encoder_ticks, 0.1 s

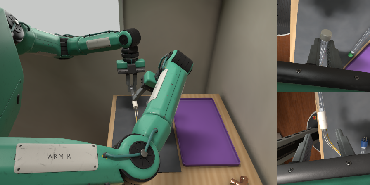R joints 67 -8 -68 62 -87 99 -17, 516 196 151, -52 25 -82, 85 1 -53, 46. L joints 25 55 -23 115 75 -100 129, 490 329 116, 0 -26 -97, 100 1 0, 14. Torso joints 659. Camera 416 -518 695, 10 81 -58, 99 -12 -1
2815,1959,1274,2756,1063,3170,1849,46,2336,2670,1790,3361,2906,914,3516,14,659

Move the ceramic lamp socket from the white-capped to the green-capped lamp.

2793,1959,1265,2770,1052,3144,1854,46,2335,2670,1790,3361,2906,914,3516,0,659
